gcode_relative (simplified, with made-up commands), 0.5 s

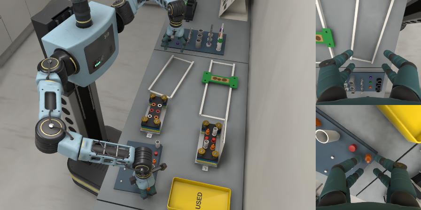R 516 -341 36, 0 0 -100, 81 -58 0, 23, tips 18 -19 131, 19 19 131, -19 19 131, -19 -20 131. L 296 355 171, 0 0 -100, -96 -27 0, 67, tips 19 41 131, 19 -41 131, -19 -41 131, -19 41 131. Base. Camera 799 -768 1115, -31 58 -75, 88 47 1

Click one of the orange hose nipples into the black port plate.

T1 G91 G1 X-0.3 Y0.1 Z-0.1 A0.0 B0.0 C0.0 S9.6
T1 M100 (thumb) -0.1 7.2 0.4
T1 M100 (index) 0.0 -7.3 0.0
T1 M100 (middle) 0.0 -6.9 -0.1
T1 M100 (ring) 0.0 6.6 -0.1
T2 G91 G1 X0.0 Y0.0 Z0.0 A0.0 B0.0 C0.0 S67.6
